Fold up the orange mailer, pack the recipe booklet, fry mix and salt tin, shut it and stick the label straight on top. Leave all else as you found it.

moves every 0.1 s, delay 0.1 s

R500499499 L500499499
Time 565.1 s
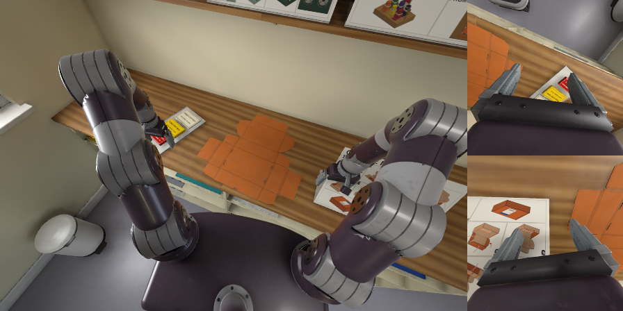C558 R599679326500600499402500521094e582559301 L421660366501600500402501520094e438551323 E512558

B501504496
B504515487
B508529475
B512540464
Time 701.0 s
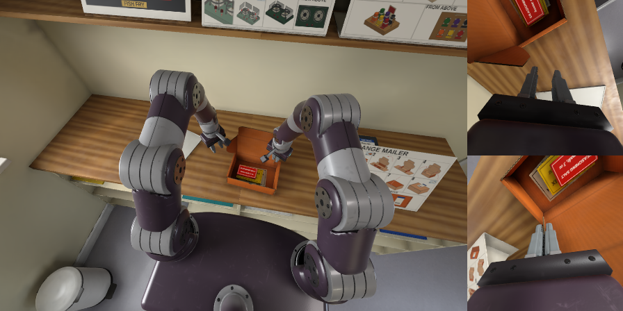C558 R548683362509598516424496565007e545567315 L477679374512599505425512436058e465566332 E512558

R500499499 L497500513494486494500
L502499514494486493500
L505499515495486493500
L508499516495486493500
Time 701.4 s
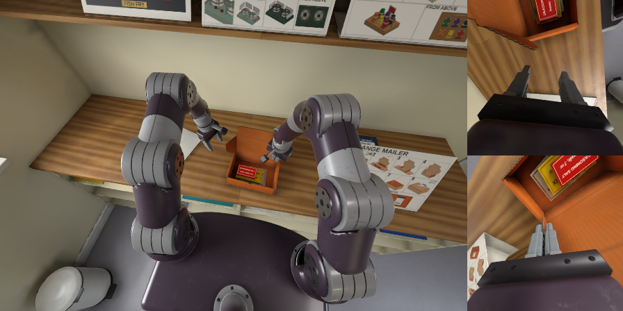C558 R548682361509598516424496565007e545567315 L477680380521598499442512420059e461570336 E512558

L510498515495486493500
L513498513495486493500
L517499510494485493500
L520499507494486493500
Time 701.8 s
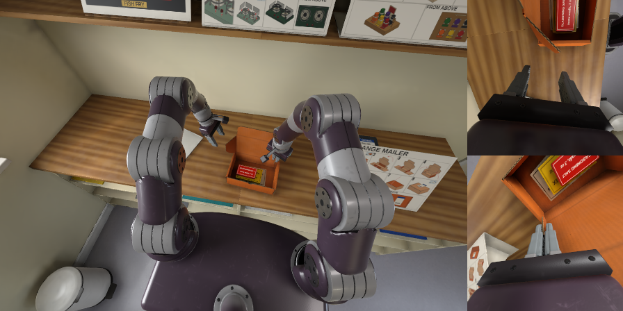C558 R548682361509598516424496565007e545567315 L482679387532595496462509408059e461576340 E512558

L523499501495492493500
L526500494496498492500
L525501488497501491500
L523501484498501491500
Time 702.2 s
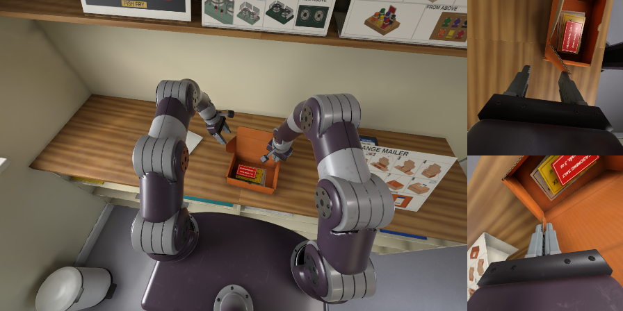C558 R548682361509598516424496565007e545567315 L493680387543590492472505404059e464579342 E512558

L522500484498501491500
L522500487498501492500
L519499492499500495500
L516499496500500498488
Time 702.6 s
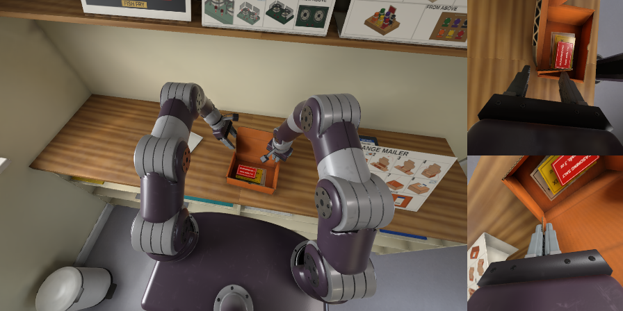C558 R549682361509598516424496565007e545567315 L502680381553584489472505404059e466580341 E512558

L513499501
L509498504500500500481
L506498506
R500499498500500500521 L503499506500499500490
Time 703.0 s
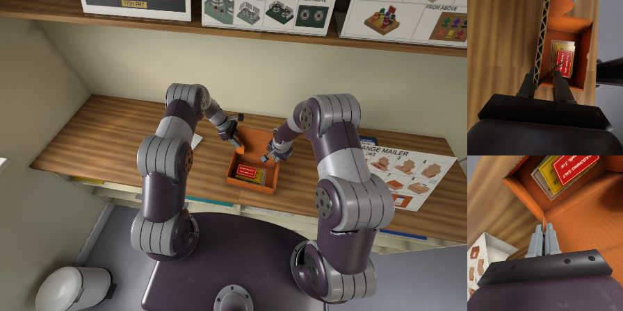C558 R548683361509598516424496565007e545567315 L507680383553584489472505404029e468581342 E512558

R502498493500503500500 L501499503500499500477
R506496487500506500500
R512494482 L500500499501500499500
R517493479500503500500
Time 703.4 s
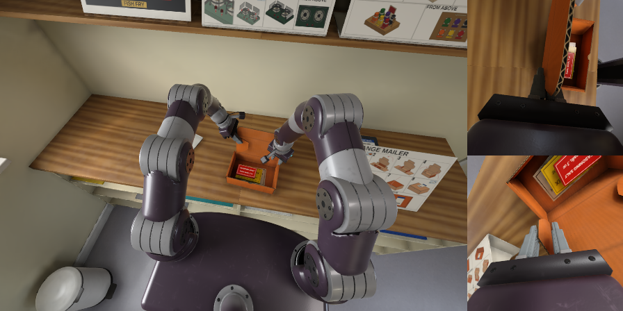C558 R550682358510598516428496569028e547564313 L507680384553584488472505404009e469582342 E512558

R524493478500508501500
R528494480499513503500
R527497486499515505500
R524499491499515507500
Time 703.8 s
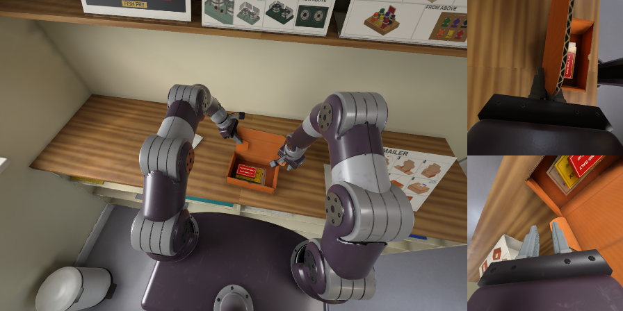C558 R561679349508599514439494579028e555560310 L507680384554584489471505404009e468582343 E512558

R522500493498515508500
R520500494498515508500
R518499496498514508500
R517499498499514509530
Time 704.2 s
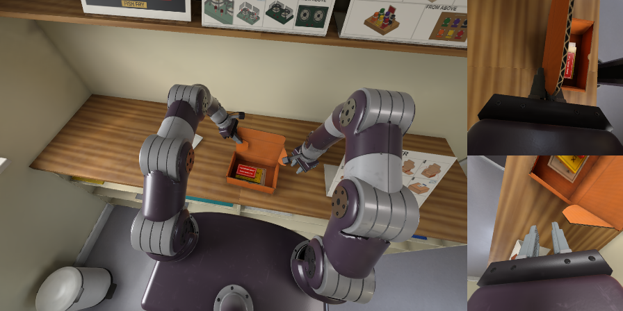C558 R570679346499599511459490591028e564560309 L507680384553584488471505404009e468582343 E512558

R515500502499515509500
R512499507499514509500
R508499512499514509500
R506499516499514509500
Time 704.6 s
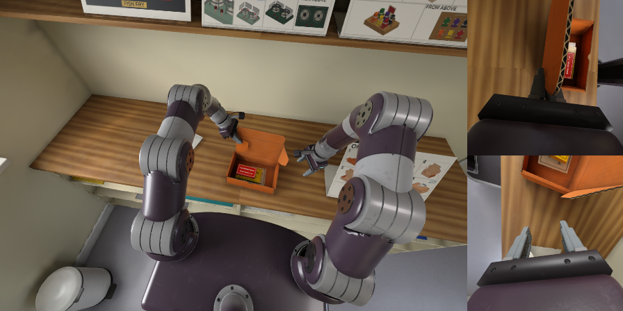C558 R576679349487599510482487598058e572563310 L507680384554584488472505404009e468582343 E512558

R503499519499514509500
R501499520499515509500
R498499520499515509500
R495498520499514509500
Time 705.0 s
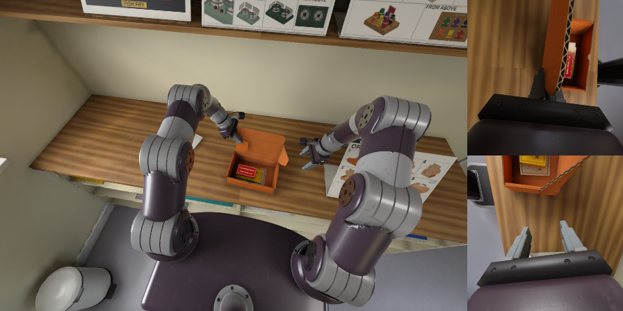C558 R577679357476596512506489599058e575568313 L507680384553584488472505404009e468582342 E512558

R492498520499514509500
R488499519499513509500
R480503516500508510500
R473507511502502510508
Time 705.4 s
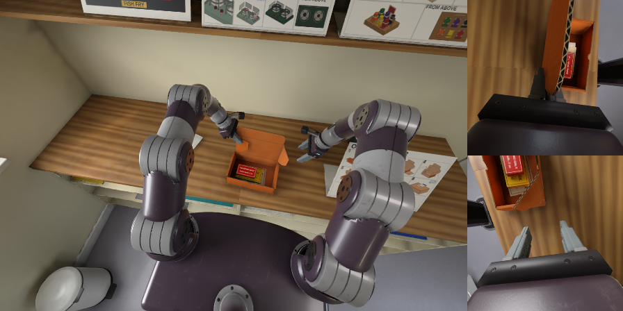C558 R573679366465592516527494596058e576574316 L507680384553584488472505404009e468582342 E512558

R473508503502499509500
R477506497502499507505
R478505495503500506500
R478505496503500506500
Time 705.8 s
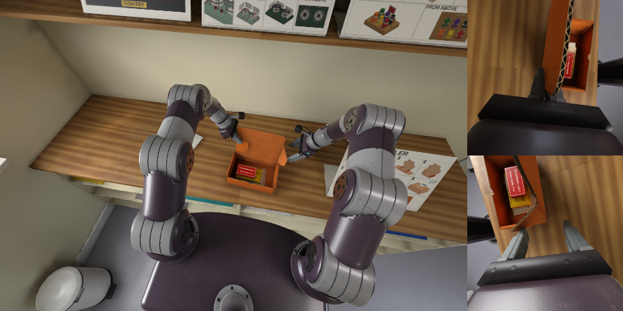C558 R562682368454587518528495596070e574577318 L507680384553584488472505404009e468582342 E512558

R481503499501499505500
R485500503500499503486
R490499505
R494499506501500500477
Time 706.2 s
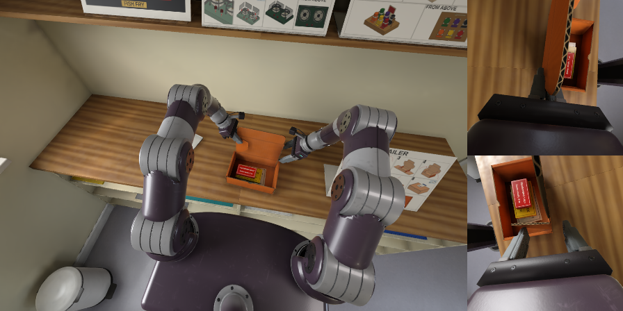C558 R555684369449584519528495596056e571579319 L507680384553584488472505404009e468582342 E512558

R497499505
R499498504
hold
R500499501
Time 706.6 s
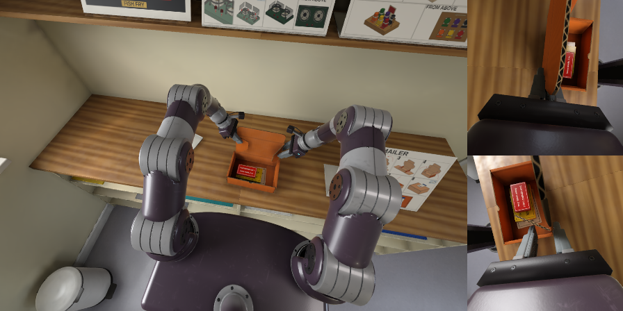C558 R554684371449584519527495596034e571579320 L507680384554584489472505404009e468582342 E512558

R500499500
R500499499500501500472
hold
hold
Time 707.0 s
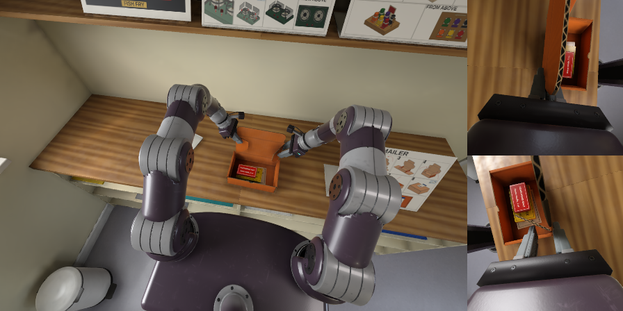C558 R554683371449584520528495596010e571579320 L507680384554584489471505404009e468582342 E512558

hold
hold
R499500499500500500497
hold
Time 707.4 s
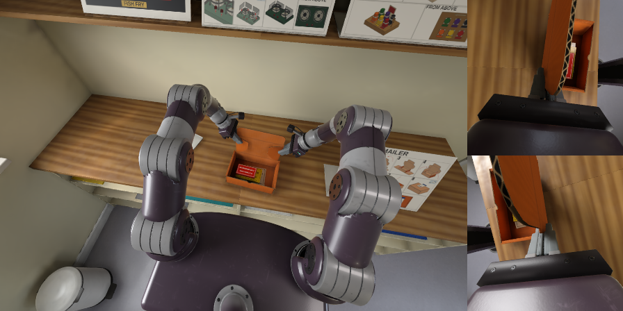C558 R554683371449584519528495596006e571580320 L507680384554584489471506404009e468582342 E512558

R499500499501500500504
hold
hold
R499500498500500500500
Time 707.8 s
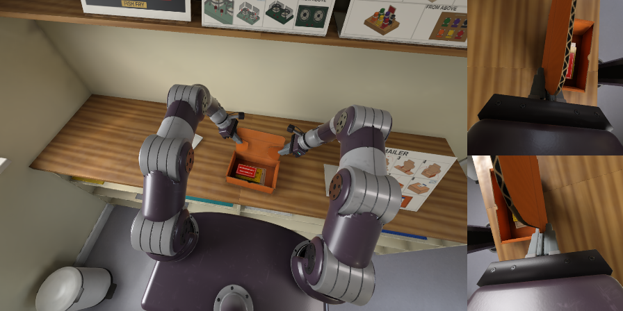C558 R554683371449584519528495596006e571580320 L507680384554584489471506404009e468582342 E512558

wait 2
L497500495500499500511
L493500491500499501536
L485499491
L477499493501499502512
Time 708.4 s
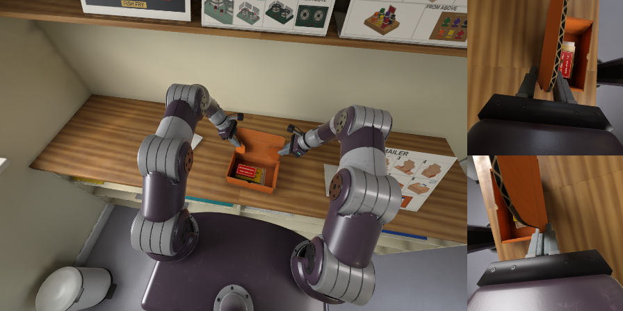C558 R554683371449584519528495596006e571579320 L505680382553584489472505404045e466580341 E512558

L469499500502499507500
L467498506503500511500
L479498505
L493499501500500503500
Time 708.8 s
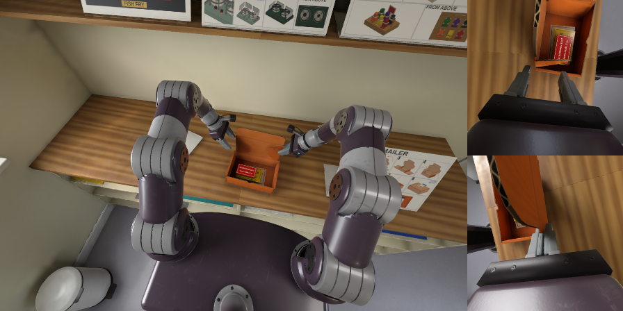C558 R554683371449584519528495596006e571580320 L492680383545589492472506404057e462577340 E512558

hold
L500499500
hold
L501496502501500500500
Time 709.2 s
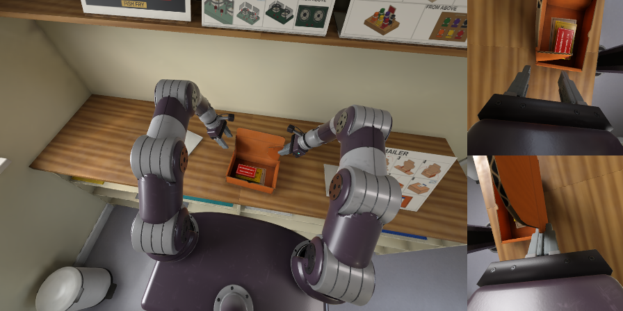C558 R554683371449584519528495596006e571579320 L492680383543590492472505404057e462577341 E512558

L505483515504499503500
L509469529506498507531
L513463534506498508500
L516463532507498508500
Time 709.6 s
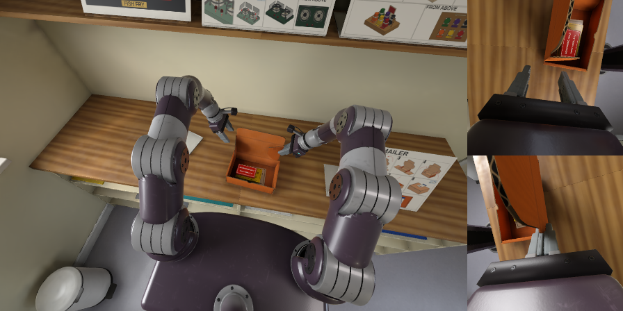C558 R554683371449584519528495596006e571579320 L495671392537593498473509404081e467573340 E512558

L525466524509498509500
L534470514509498510500
L541478500509498509500
L546485488508498508500
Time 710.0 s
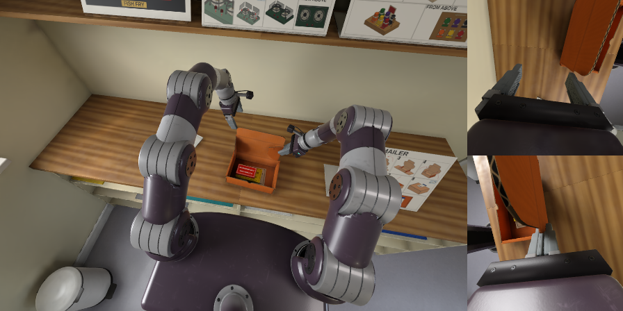C558 R554683371449584519528495596006e571579320 L507657401524597511474517405088e478567335 E512558

L547490481507498508500
L542492480507498507500
L524495481504499504500
L504499482
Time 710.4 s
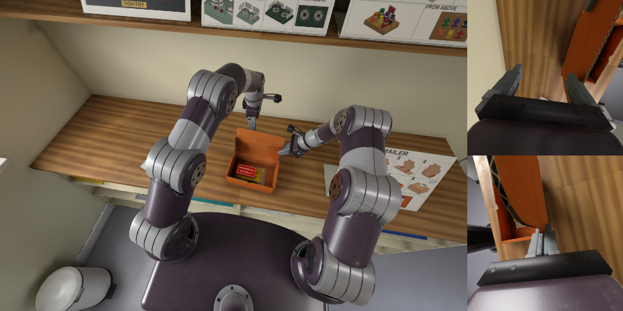C558 R554683371449584519528495596006e571580320 L526653394512597521474524406088e489564327 E512558

R499499500 L495502483
L493504484
L493505483
L493507481
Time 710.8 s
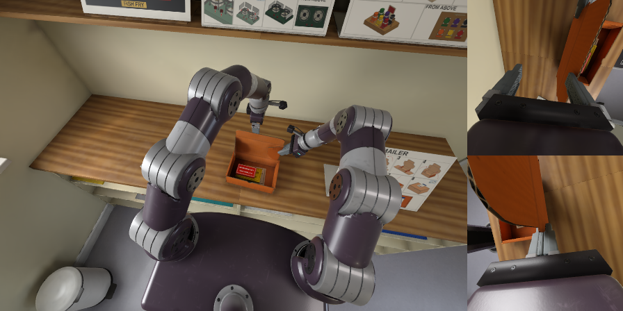C558 R554684371449584520527494596005e571580320 L525654387512597522474524406087e488560323 E512558

L494510482
R500498500 L494514483
L495519486499501500500
L496522490
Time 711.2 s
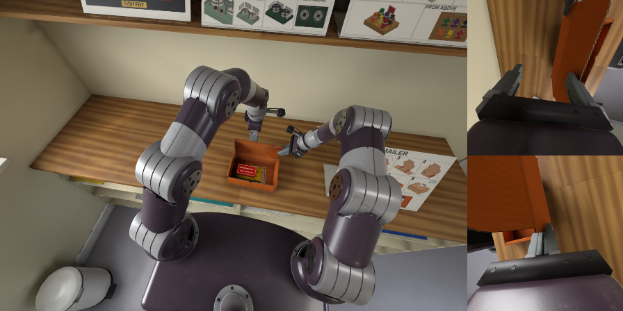C557 R554684371449584520527494596006e571580320 L523658380512597521475524406088e488559322 E512558

L497522495
L498521499
L498518501
L499513502
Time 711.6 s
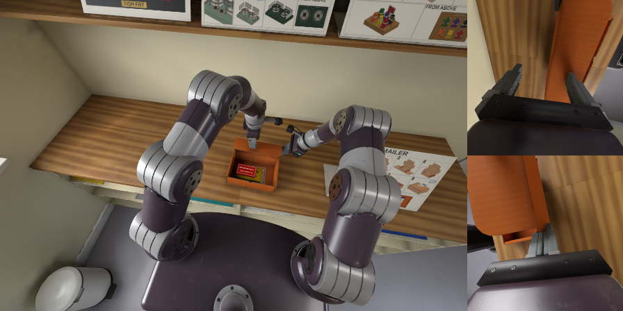C558 R554684371449584519527494596006e571580320 L522667378512597520474523406088e489563324 E512558

L499507501
L498501499
L498492498
R499499498500501500515 L498484498
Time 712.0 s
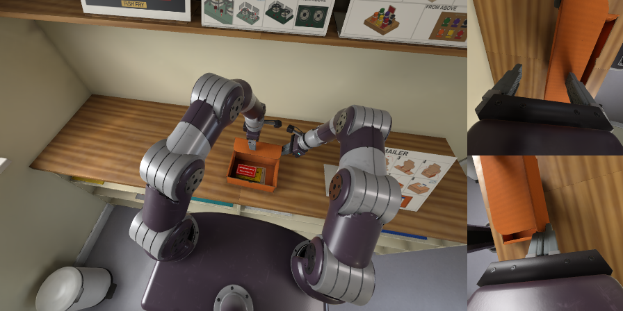C558 R554684371449584519527494596006e571580320 L522668378512597521474523406088e489562323 E512558

R496499494501500500500 L499480500
R495499489502500499525 L500480502
R503500485501500498500 L499487502
R514499482500500497512 L499495501
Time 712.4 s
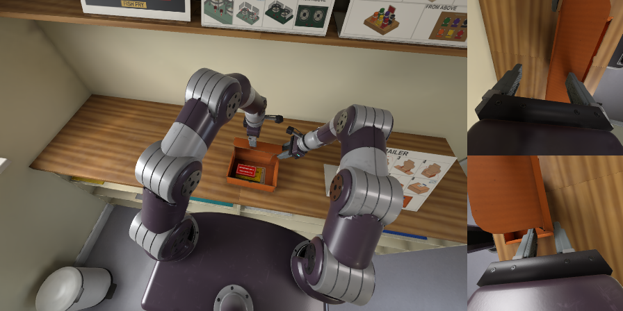C558 R553684368450584521527492596045e571577318 L523660379512597521474524406088e488559321 E512558

R524492483498501493500
R528485488497501490500
R518488493498500493500
hold
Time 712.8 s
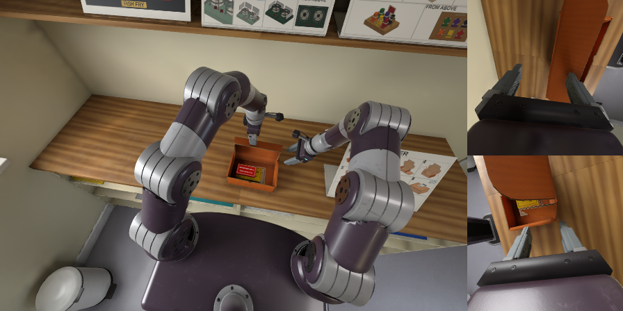C558 R563680362459589520528491596057e573571314 L522660379512597521474523406088e488559321 E512558

R500499499
hold
R500500503 L498501496500499500500
R502506521 L492511482497497501500
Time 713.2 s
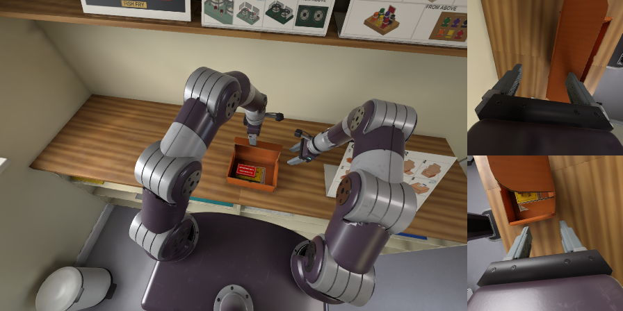C558 R564680362460590519527492596057e573571314 L522660379512597521474523406088e488558321 E512558

R503513539500499500460 L486521468495495501500
R501526539501499499460 L487528465495497502500
R497538530501499499460 L490531467495499503500
R490545520 L492533470495500503500
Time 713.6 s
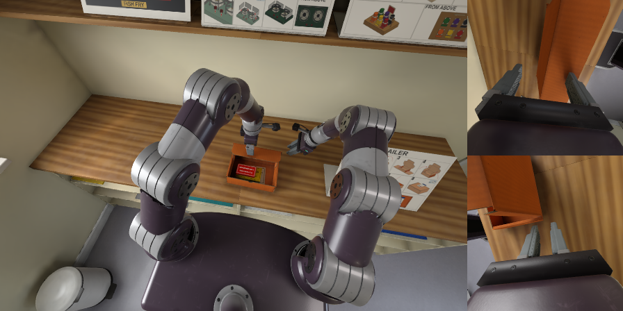C558 R565689377460590518526492596017e573588323 L518670366509598515478517404088e489560320 E512558

R483546512502500499500 L494532474495500502500
R471539508502499499500 L495526481496500502500
R460530508502499499500 L496520487
R452519509 L497515492499500501500
